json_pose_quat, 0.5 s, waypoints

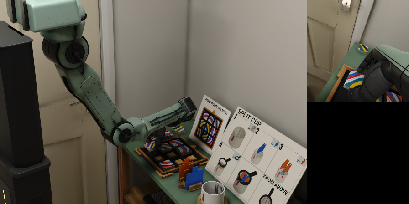R 535 146 852, -31 4 -95, 13 99 0, 29, tips 20 23 148, 19 87 150, 8 54 76, -13 51 68. Camera -564 -1308 1962, 54 71 -44, 80 -60 1
{"arm": {"position": [0.535, 0.146, 0.852], "rotation": [0.159, -0.067, -0.985, -0.011], "gripper": 0.029, "thumb": [0.020, 0.023, 0.148], "index": [0.019, 0.087, 0.150], "middle": [0.008, 0.054, 0.076], "ring": [-0.013, 0.051, 0.068]}}

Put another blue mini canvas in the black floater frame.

{"arm": {"position": [0.532, 0.145, 0.838], "gripper": 0.014, "thumb": [0.020, 0.032, 0.147], "index": [0.021, 0.077, 0.148], "ring": [-0.013, 0.052, 0.068]}}
